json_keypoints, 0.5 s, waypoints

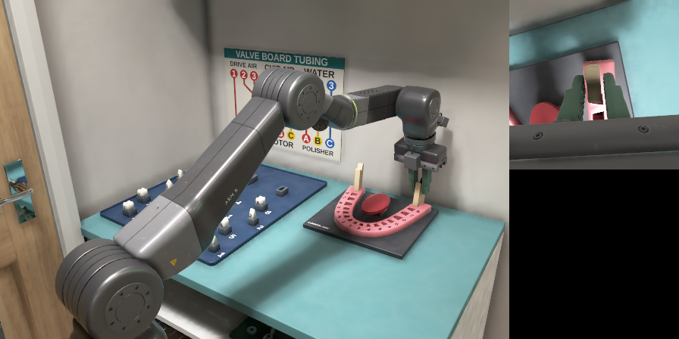R 821 -208 81, 21 -4 -98, -19 -98 0, 20. Base. Camera -256 -512 595, 73 55 -40, 59 -81 -4
{"arm": {"points": [796.0, -203.3, 197.9, 824.6, -188.1, 80.6, 817.1, -227.4, 80.5]}, "base": [0.0, 0.0, 0.000]}

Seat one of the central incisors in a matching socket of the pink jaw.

{"arm": {"points": [796.7, -202.8, 214.0, 824.6, -188.1, 96.5, 817.1, -227.4, 96.6]}, "base": [0.1, 0.0, 0.000]}
